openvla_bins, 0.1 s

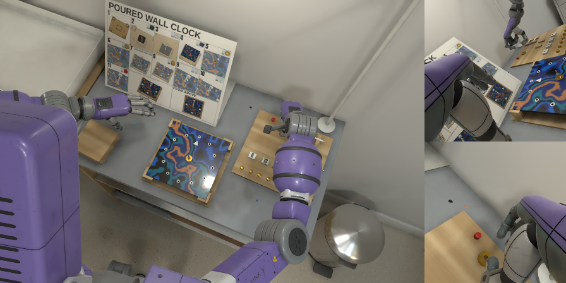R 224 -57 1088, -1 39 92, 13 -91 38, 18, tips 17 24 107, 17 70 108, 6 44 74, -10 40 66. L -226 -64 994, 35 25 90, -88 41 23, 96, tips 15 9 124, 21 -102 125, 4 -102 125, -12 -103 122. Base. Camera 1033, 0 -38 -92

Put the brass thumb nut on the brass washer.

129 131 134 128 128 128 49 128 128 128 128 128 128 128 128 128 128 128 128 128 128 128 128 128 128 255 128 128 128 128 128 128 128 128 128 128 128 128 128 128 128
